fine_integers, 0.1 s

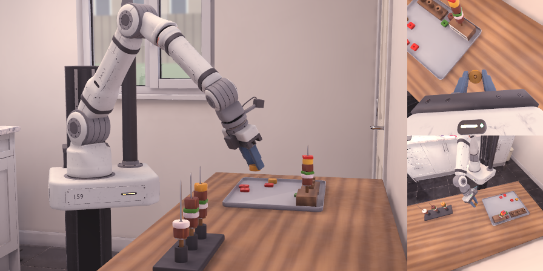R 470 427 157, -14 48 -87, 96 27 -1, 31. Base. Camera 1973 -102 432, -96 25 -12, 25 97 0
46994,42744,15709,-16286,-21414,-4195,3055,0,0,0

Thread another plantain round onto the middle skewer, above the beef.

50388,38865,18087,-17486,-20694,-4565,2925,28,1,1
